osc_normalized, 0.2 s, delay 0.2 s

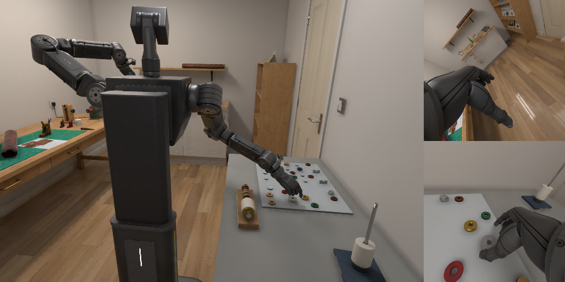R 198 -590 56, 31 -31 -90, -70 -72 0, 41, tips 13 3 105, 13 76 106, 5 36 62, -8 34 55, -18 33 50. L 443 266 484, 0 0 -100, -100 0 0, 81, tips 13 10 103, 18 -89 104, 3 -89 105, -11 -90 102, -24 -88 86. Base. Camera -825 -333 626, 94 12 -31, 13 -99 2

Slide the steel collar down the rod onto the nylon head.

[0.002, -0.005, -0.001, 0.000, 0.000, 0.000, -0.01, 0.000, 0.000, 0.000, 0.000, 0.000, 0.000, 0.000, 0.000, 0.000, 0.000, 0.000, 0.000, 0.000, 0.000, 0.000, 0.000, 0.000, 0.000, 0.000, 0.000, 0.000, -1.00, 0.000, 0.000, 0.000, 0.000, 0.000, 0.000, 0.000, 0.000, 0.000, 0.000, 0.000, 0.000, 0.000, 0.000, 0.000, 0.000, 0.000, 0.000]
